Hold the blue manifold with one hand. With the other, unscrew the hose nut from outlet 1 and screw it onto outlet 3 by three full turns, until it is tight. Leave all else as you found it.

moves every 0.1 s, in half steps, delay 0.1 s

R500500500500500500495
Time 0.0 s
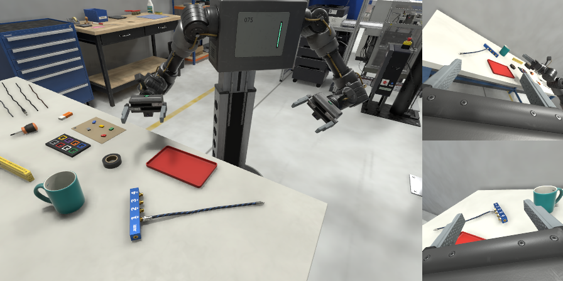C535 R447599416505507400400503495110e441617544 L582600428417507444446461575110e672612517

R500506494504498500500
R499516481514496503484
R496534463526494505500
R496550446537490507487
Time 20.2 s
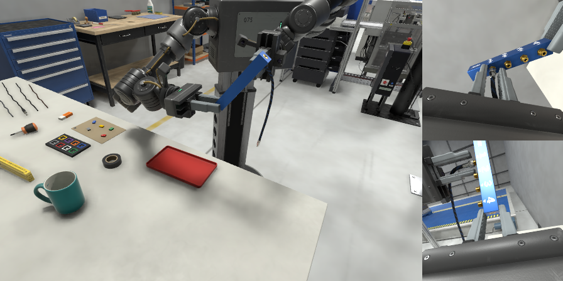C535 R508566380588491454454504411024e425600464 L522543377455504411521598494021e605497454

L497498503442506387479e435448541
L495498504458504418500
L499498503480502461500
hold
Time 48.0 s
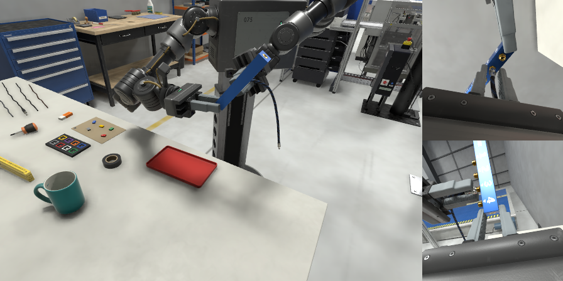C535 R508566380588491454454504411024e425600465 L515556383454504411532594488021e602510449

L502498499559494614500
L501498502558496613500
L499498503559496614500
L499498503559496614500
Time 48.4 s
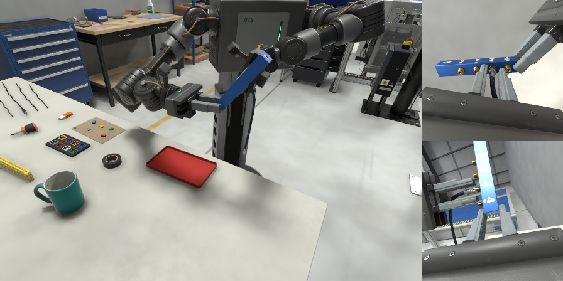C535 R508566380588491454454503411024e425600464 L515556383454505411455585527021e614532443

L501500502558496613500e524632501
L501500502558494613500
L499500503558494613500
L497498503558494613500
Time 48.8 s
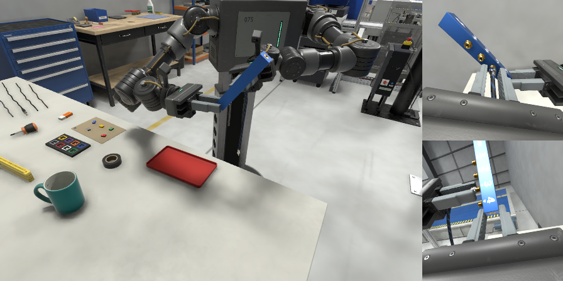C535 R508566380588491454454503411024e425600465 L515556382454505411412513546021e617559445

L497498503556496613500
L497498503556494613500
L498498501559494614500
L499498503558494613500
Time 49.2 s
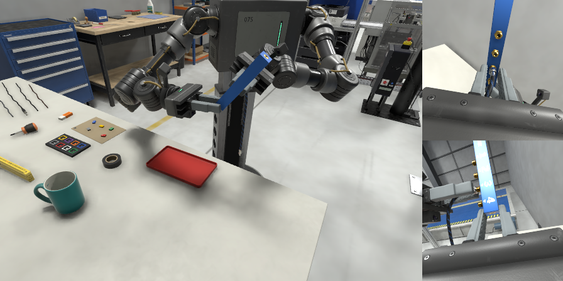C535 R508566380588491454454503411024e425600465 L515556382454505411434431531021e609582452

L499498503558494613500
L501498502559494614500e433572553
L501498502559494614500e461538531
L501498502558494613500e484514513
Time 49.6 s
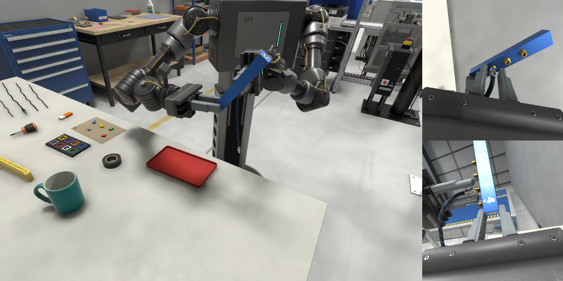C535 R508566380588491454454504411024e425600464 L515556383454505411505400492021e597596462

L500498500558494613500e496502501
L500500500556494609479e502500499
L501498502538496573500e505496496
L501498502517500532500
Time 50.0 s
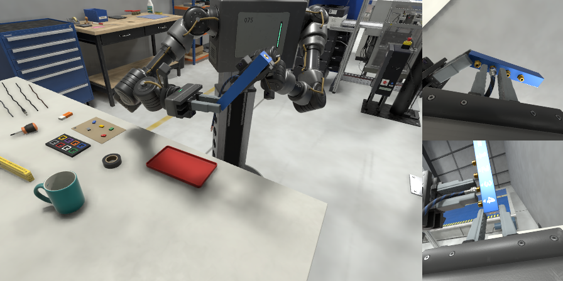C535 R508566380588491454454504411024e425600464 L515556382454504411566434463018e597596462

hold
hold
hold
L501500502498500494500
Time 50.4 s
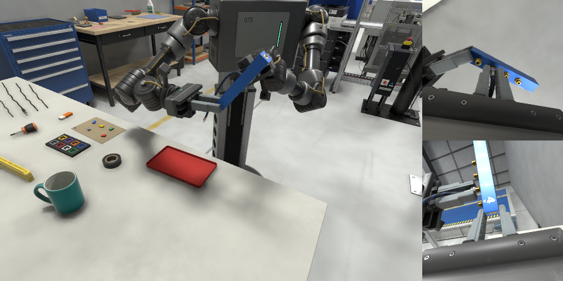C535 R508566380588491454454504411024e425600465 L515556382454504411568437462012e597597462

L499500503480502461500
L499498503457504420500
L500498500444506393500
L500500500439506386500
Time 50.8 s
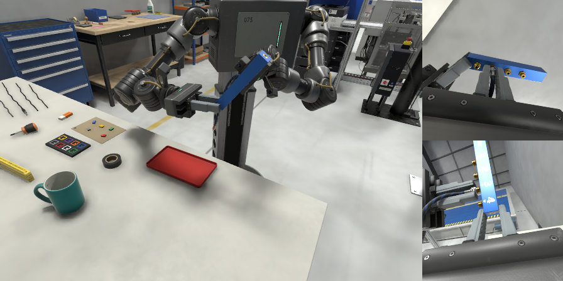C535 R508566380588490454454504411024e425600465 L515555383454504411531407480012e606587455

L501500502439506386500
L499500503439506386500
L499498503442504387500e533372463
L499498503442504387500
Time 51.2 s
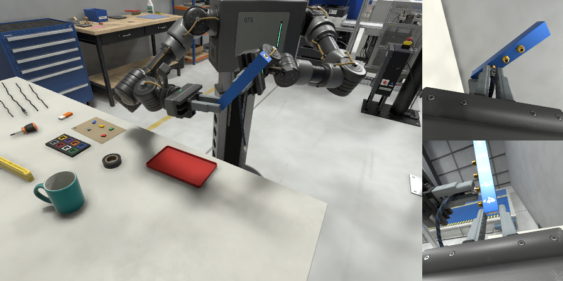C535 R508566380588490454454503411024e425600465 L515556383454504411454413520012e616563445

L500498500440506388500
L500500500439506386500
L501498502440506388500
L499498503443506389500
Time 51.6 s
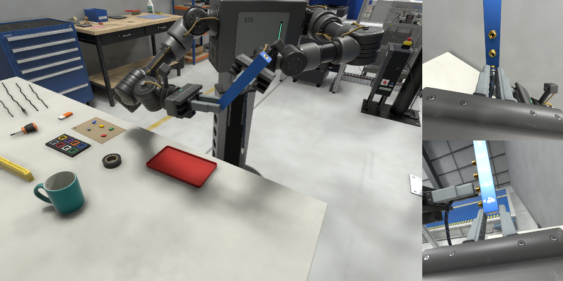C535 R508566380588491454454503411024e425600465 L515556382454504411412484545012e616537443

L499498503442506387500
L499500503442506387500
L501500502439506386500
L501498502440506388500e457434522
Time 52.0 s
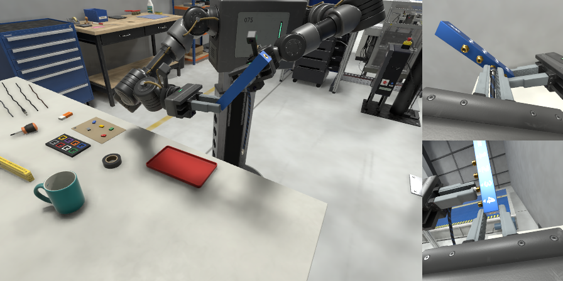C535 R508566380588491454454503411024e425600465 L515556382454504411435566537012e606514447

L501498502440506388500e482476509
L502500499442504387500e494494502
L502500499442504387500e478476511
L501498502439506386500e449444529
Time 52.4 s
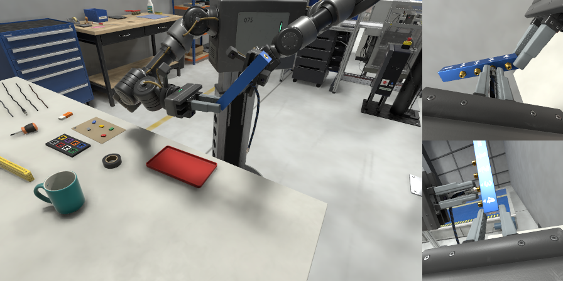C535 R508566380589491454454504411024e425600464 L516556382454504411505600502012e602509449

L497498503439506386500e439440535
L497498503444506391500e448454532
L499498503462502427500e473478517
L504500500
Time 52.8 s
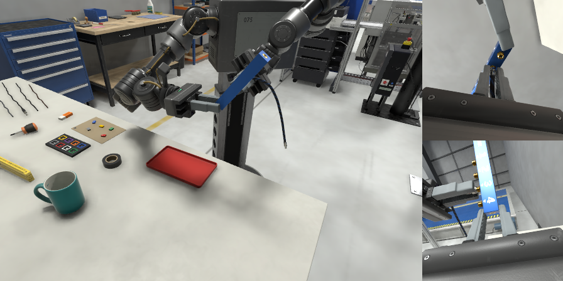C535 R507566380588491454454504411024e425600465 L515555383454504411567567468012e592500455

L504500500498500494500
hold
L499498503
hold
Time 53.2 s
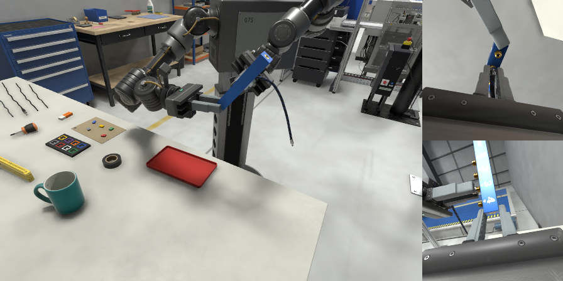C535 R508566380589491454455504411024e425600464 L515556382454504411569565468012e592500455

hold
hold
hold
hold
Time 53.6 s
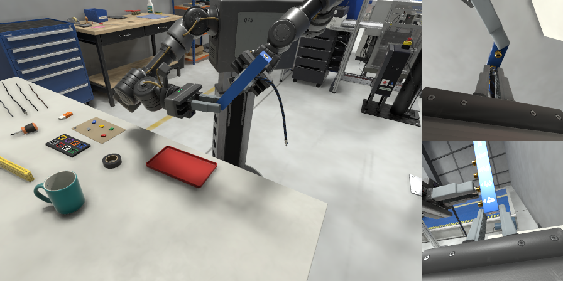C535 R508566380589491454455504411024e425600464 L515556382454504411568565468012e592500455

hold
hold
hold
hold
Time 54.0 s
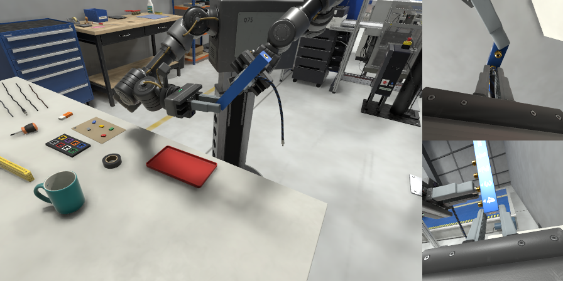C535 R508566380589491454455504411024e425600464 L515556382454504411568565468012e592500455

hold
L501498502500500500510
L501498502500500500509
hold
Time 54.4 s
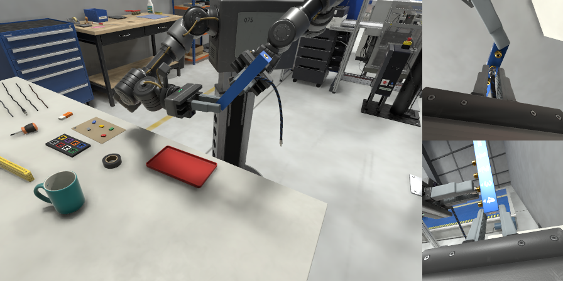C535 R508566380588491454454504411024e425600464 L515556383454504411568565468022e592500455

hold
L500500500501500502500
L501500502514500531500
L501500502538498573500
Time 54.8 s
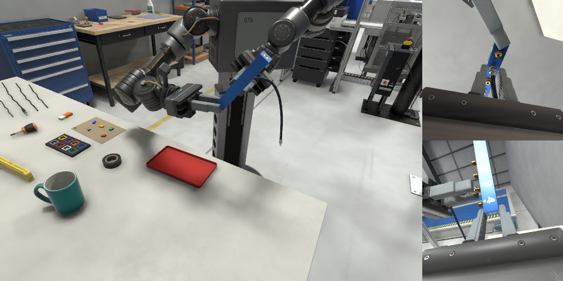C535 R508566380588491454454504411024e425600464 L515555383454504411564571470021e593501454

L503500501554496603500
L504500499560494612500e583602454
L502500499561494614500
L500498500559496614500
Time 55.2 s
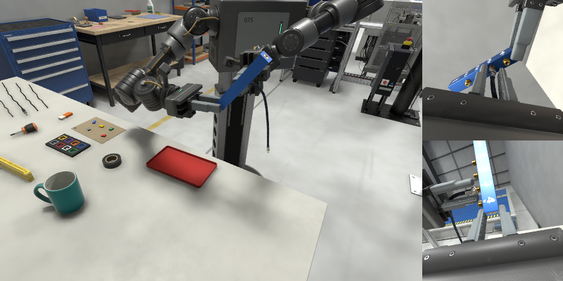C535 R508566380588491454454504411024e425600464 L515556382454505411497600507021e609520445

L499498503558496613500
L499498503558496613500
L501500502559494614500e523634497
L500500500559494614500
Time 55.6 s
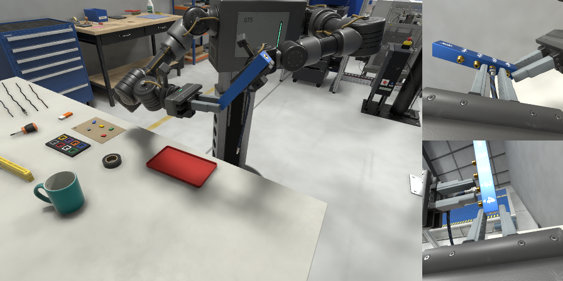C535 R508566380588491454454503411024e425600464 L515556382454505411429558540021e617544443

L499500503558494613500
L499498503556496613500
L497498503556496613500
L497498503558494613500
